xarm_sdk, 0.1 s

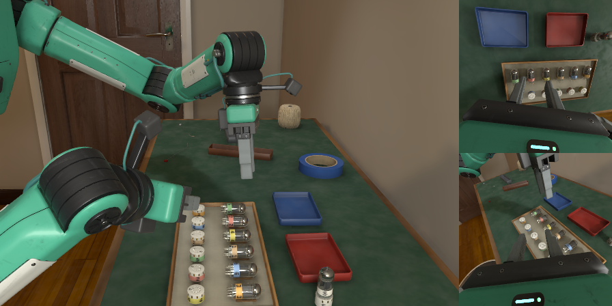R 514 -150 133, 35 81 -47, 92 -38 1, 39. L 621 -8 125, 9 -16 -98, -11 -98 15, 38. Camera 601 -705 425, -2 93 -36, 100 2 1
right.set_servo_cartesian([514.1, -149.5, 132.8, 178.2, -62.1, 69.0])
right.set_gripper_position(299)
left.set_servo_cartesian([621.5, -8.1, 125.3, 171.5, -6.0, -5.4])
left.set_gripper_position(296)

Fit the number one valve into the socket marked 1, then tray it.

right.set_servo_cartesian([517.3, -126.4, 104.2, 179.4, -59.9, 70.9])
left.set_servo_cartesian([627.8, -42.8, 104.3, 174.1, 1.2, -2.0])
